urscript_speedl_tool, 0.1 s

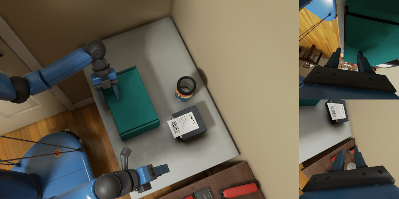R 44 1038 83, 72 64 26, 60 -77 22, 32. L -158 1169 386, 16 81 -57, 94 6 34, 51. Base. Camera 1301, 0 95 31, 100 0 0

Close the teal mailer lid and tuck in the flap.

speedl(in_tool([0.000, 0.000, 0.000, 0.00, 0.00, 0.00]), a=5) # right
rq_move(169) # right
speedl(in_tool([0.007, -0.002, 0.014, 0.02, 0.01, -0.04]), a=5) # left
rq_move(117) # left
set_base([0.000, 0.000, 0.00])
